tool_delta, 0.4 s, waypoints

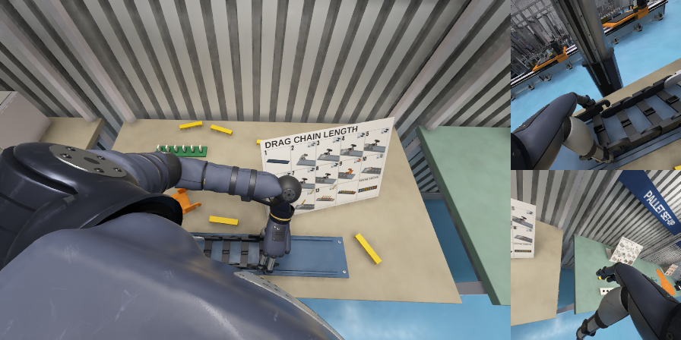R 582 335 19, 0 100 0, 55 0 84, 96, tips 15 -12 123, 21 106 124, 4 106 125, -13 107 122, -28 104 102. L 22 691 130, -22 97 -6, 2 6 100, 86, tips 14 3 125, 24 -98 126, 6 -98 126, -10 -43 56, -22 -42 51. Base. Camera 758, 0 86 51, 100 0 0

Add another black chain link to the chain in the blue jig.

R500500500t500500500 L496500519493500499485t501475502i499514502m500513500r500500500l501501501 B500500500
